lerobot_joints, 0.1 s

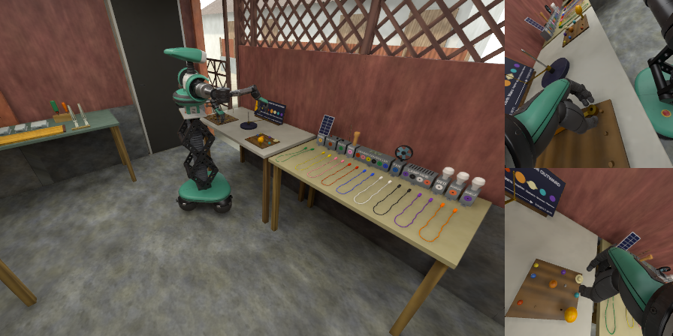R joints 96 77 -98 113 -114 57 -138, 500 -316 1071, 0 0 -100, 100 2 0, 20, tips 15 22 125, 15 72 125, 6 43 74, -10 40 66, -22 39 60. L joints -28 34 9 116 70 -69 -64, 282 253 831, -2 -6 -100, -45 89 -4, 29, tips 14 -25 124, 23 -69 125, 7 -68 125, -10 -40 66, -21 -39 60. Torso joints 360. Base. Camera -320 -1976 1659, 34 78 -53, 92 -40 -1
{"right_j1.pos": 96.2, "right_j2.pos": 76.9, "right_j3.pos": -97.9, "right_j4.pos": 112.5, "right_j5.pos": -114.2, "right_j6.pos": 57.2, "right_j7.pos": -137.9, "right_grip.pos": 21, "right_thumb_x.pos": 14.8, "right_thumb_y.pos": 22.5, "right_thumb_z.pos": 124.5, "right_index_x.pos": 15.2, "right_index_y.pos": 71.8, "right_index_z.pos": 125.2, "right_middle_x.pos": 6.4, "right_middle_y.pos": 43.2, "right_middle_z.pos": 74.1, "right_ring_x.pos": -9.8, "right_ring_y.pos": 40.4, "right_ring_z.pos": 65.8, "right_little_x.pos": -21.5, "right_little_y.pos": 39.2, "right_little_z.pos": 59.7, "left_j1.pos": -27.7, "left_j2.pos": 33.5, "left_j3.pos": 9.4, "left_j4.pos": 116.0, "left_j5.pos": 69.8, "left_j6.pos": -68.9, "left_j7.pos": -63.5, "left_grip.pos": 30, "left_thumb_x.pos": 14.5, "left_thumb_y.pos": -24.9, "left_thumb_z.pos": 124.3, "left_index_x.pos": 23.4, "left_index_y.pos": -68.5, "left_index_z.pos": 125.3, "left_middle_x.pos": 6.5, "left_middle_y.pos": -68.4, "left_middle_z.pos": 124.8, "left_ring_x.pos": -9.8, "left_ring_y.pos": -39.9, "left_ring_z.pos": 66.0, "left_little_x.pos": -21.5, "left_little_y.pos": -38.7, "left_little_z.pos": 59.6, "t1.pos": 360.2, "forward.pos": 0.0, "left.pos": 0.0, "turn_left.pos": 0.0}

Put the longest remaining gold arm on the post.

{"right_j1.pos": 96.2, "right_j2.pos": 76.8, "right_j3.pos": -97.9, "right_j4.pos": 112.5, "right_j5.pos": -114.2, "right_j6.pos": 57.2, "right_j7.pos": -137.9, "right_grip.pos": 21, "right_thumb_x.pos": 15.0, "right_thumb_y.pos": 23.0, "right_thumb_z.pos": 124.5, "right_index_x.pos": 15.1, "right_index_y.pos": 72.2, "right_index_z.pos": 125.5, "right_middle_x.pos": 6.3, "right_middle_y.pos": 43.3, "right_middle_z.pos": 74.6, "right_ring_x.pos": -9.9, "right_ring_y.pos": 40.6, "right_ring_z.pos": 65.5, "right_little_x.pos": -21.0, "right_little_y.pos": 39.2, "right_little_z.pos": 59.2, "left_j1.pos": -27.6, "left_j2.pos": 33.1, "left_j3.pos": 8.7, "left_j4.pos": 114.8, "left_j5.pos": 69.3, "left_j6.pos": -67.8, "left_j7.pos": -64.8, "left_grip.pos": 29, "left_thumb_x.pos": 14.6, "left_thumb_y.pos": -24.7, "left_thumb_z.pos": 124.3, "left_index_x.pos": 23.4, "left_index_y.pos": -68.4, "left_index_z.pos": 125.3, "left_middle_x.pos": 6.5, "left_middle_y.pos": -67.7, "left_middle_z.pos": 124.2, "left_ring_x.pos": -9.9, "left_ring_y.pos": -40.0, "left_ring_z.pos": 66.0, "left_little_x.pos": -21.2, "left_little_y.pos": -38.7, "left_little_z.pos": 59.7, "t1.pos": 360.2, "forward.pos": 0.1, "left.pos": 0.1, "turn_left.pos": 0.0}
